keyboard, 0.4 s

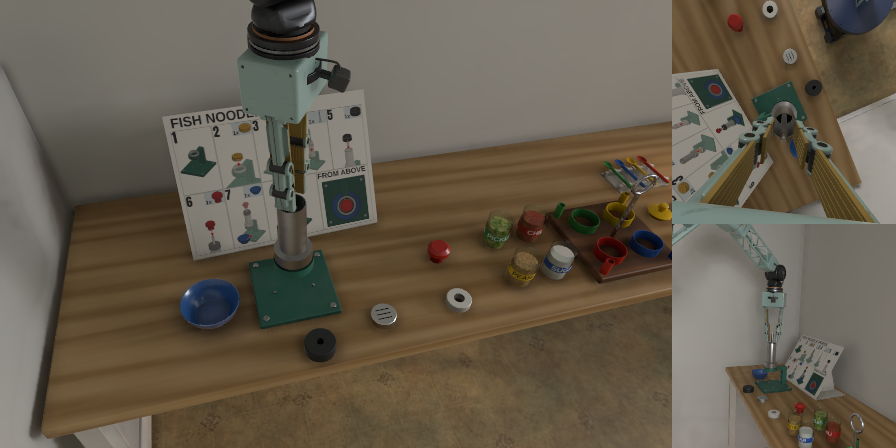R -56 517 600, 0 100 0, -30 0 -95, 36. Camera 802, 2 70 71, 100 -3 0

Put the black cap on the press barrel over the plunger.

> d1 r31 s1 q1 z40
